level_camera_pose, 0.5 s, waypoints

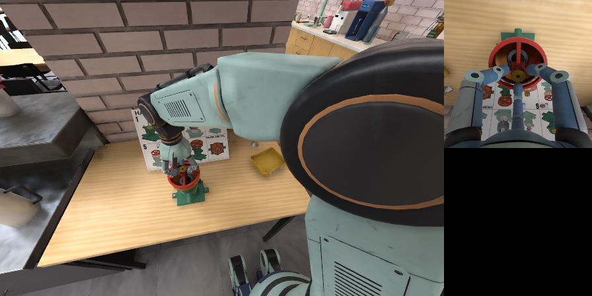R -141 440 299, -1 100 1, -95 -1 31, 35, tips 0 -26 147, 22 13 147, -22 13 147. Base. Camera 638, 0 74 67, 100 0 0
R465610325499600501405499531035t500500500i500500500m500500500 B500500500

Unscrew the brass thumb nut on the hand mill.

R465610325499600501485499599036t500499500
